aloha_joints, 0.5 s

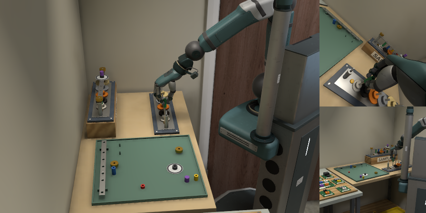R joints -50 -8 135 16 0, 309 326 901, 0 0 -100, 64 77 0, 6, tips 16 35 125, 24 55 125, 7 56 126. Torso joints 470. Base. Camera -689 1231 1641, 65 -57 -49, -66 -75 0
[-0.881, -0.134, 2.358, 0.273, 0.000, 0.06, 0.016, 0.035, 0.125, 0.024, 0.055, 0.125, 0.007, 0.056, 0.126, 0.470, 0.000, 0.000, 0.000]

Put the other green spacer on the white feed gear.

[-0.884, -0.112, 2.379, 0.229, 0.003, 0.00, 0.015, 0.040, 0.123, 0.024, 0.052, 0.125, 0.007, 0.053, 0.124, 0.470, 0.000, 0.000, 0.000]
